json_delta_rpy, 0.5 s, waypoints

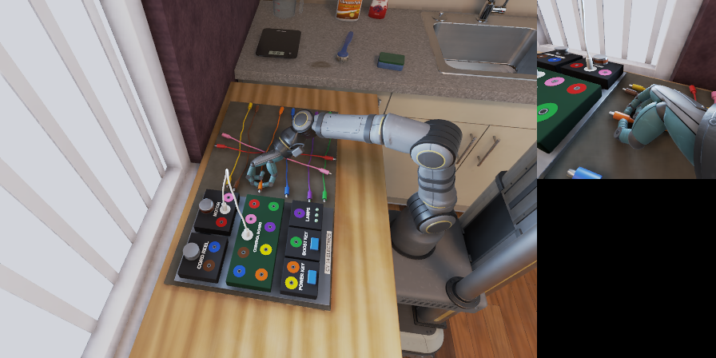R 536 7 908, 2 63 -78, 100 -4 0, 2, tips 14 28 90, 16 47 91, 5 37 58. Base. Camera 436 521 1623, 9 -61 -79, -99 -14 -1

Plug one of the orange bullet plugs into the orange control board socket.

{"arm": {"position": {"x": -0.3, "y": -0.3, "z": 24.1}, "grip": 0.00, "thumb": {"thumb_x": 1.2, "thumb_y": 6.9, "thumb_z": -2.9}, "index": {"index_x": 1.1, "index_y": -6.6, "index_z": -3.4}, "middle": {"middle_x": 0.0, "middle_y": 0.0, "middle_z": -3.9}}, "base": {"forward": 0.1, "left": 0.0, "turn_left": 0.0}}
